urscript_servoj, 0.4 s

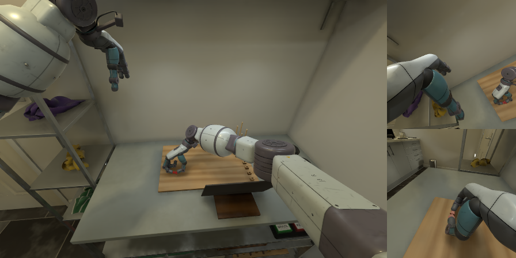R joints 77 16 -89 48 124 -69 -56, 706 30 36, -45 5 -89, 12 99 0, 10, tips 24 36 134, 26 77 136, 9 55 84. L joints 90 39 -47 100 56 -103 43, 743 196 562, 0 0 -100, -100 0 0, 119, tips 22 14 152, 30 -130 154, 6 -130 154. Torso joints 552. Base. Camera 138 -10 748, 81 -10 -58, -12 -99 0
servoj([1.3491, 0.2746, -1.5615, 0.8430, 2.1648, -1.2050, -0.9855]) # right
rq_move(234) # right
set_thumb([0.024, 0.036, 0.134]) # right
set_index([0.026, 0.077, 0.136]) # right
set_middle([0.009, 0.055, 0.084]) # right
servoj([1.5721, 0.6792, -0.8125, 1.7453, 0.9767, -1.7989, 0.7489]) # left
rq_move(0) # left
set_thumb([0.022, 0.014, 0.152]) # left
set_index([0.030, -0.130, 0.154]) # left
set_middle([0.006, -0.130, 0.154]) # left
set_torso([0.552])
set_base([0.000, 0.000, 0.0000])

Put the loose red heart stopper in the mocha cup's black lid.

servoj([1.3516, 0.2785, -1.5594, 0.8515, 2.1651, -1.2055, -0.9780]) # right
rq_move(241) # right
set_thumb([0.024, 0.038, 0.132]) # right
set_index([0.026, 0.074, 0.135]) # right
set_base([0.000, 0.000, -0.0001])
